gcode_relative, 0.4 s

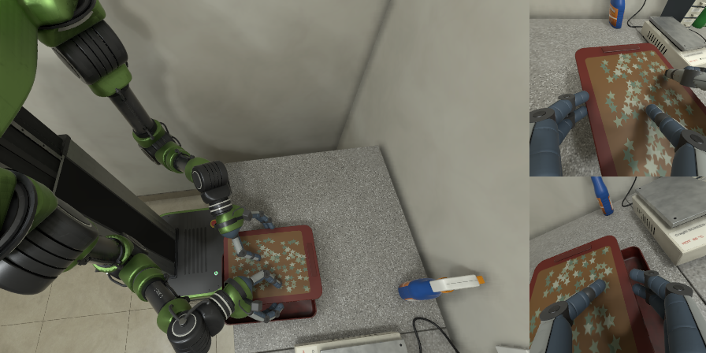R 438 -321 968, 77 -2 -64, -19 -96 -20, 34, tips 0 -26 145, 12 25 147, -12 27 147. L 419 -175 967, 65 -39 -65, -44 -89 10, 79, tips 0 48 145, 12 -47 147, -12 -49 146. Camera 431 -369 1732, 2 46 -89, 99 -12 -4

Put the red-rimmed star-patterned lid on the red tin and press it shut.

T1 G91 G1 X-9.7 Y-29.4 Z-7.1 A0.0 B0.0 C0.0 S19.1
T1 M100 (middle) 0.0 -1.4 -1.1
T2 G91 G1 X-9.2 Y-28.9 Z-6.7 A0.0 B0.0 C0.0 S64.6
T2 M100 (middle) 0.0 1.1 0.0
